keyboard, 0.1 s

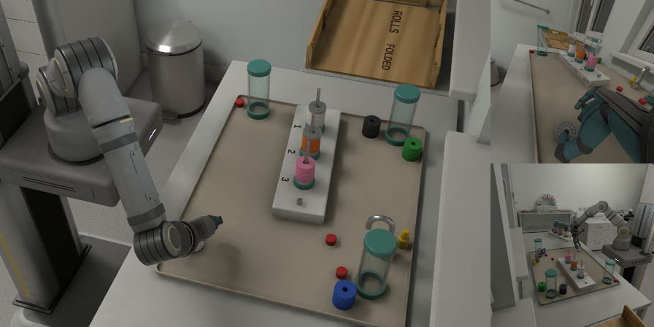R -103 933 747, -24 86 44, 88 0 48, 31, tips 13 9 91, 13 70 92, 5 37 62. Base. Camera 969, 0 70 71, 100 0 0

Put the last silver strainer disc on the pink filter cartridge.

-
